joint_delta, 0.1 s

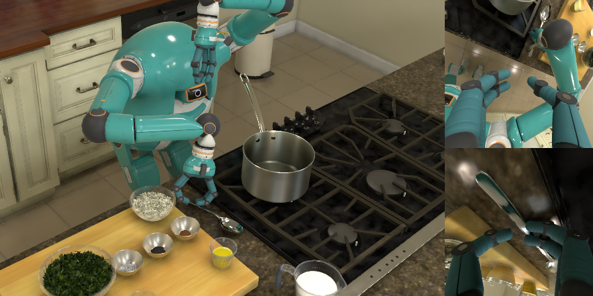R joints 99 76 -66 109 -104 102 173, 527 -323 928, 17 -35 -92, 50 84 -23, 18, tips 0 -18 130, 12 18 131, -12 15 130. L joints 155 32 -69 86 -63 86 28, 357 -158 1209, 23 -30 -93, 34 -86 37, 28, tips 0 23 146, 12 -22 147, -12 -22 147. Torso joints 404. Camera 1562 -1239 2108, -58 57 -58, 67 74 6

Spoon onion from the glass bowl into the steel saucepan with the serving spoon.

R500499500499500500500507t500498500i500503499m500508501 Li500500500m500500500
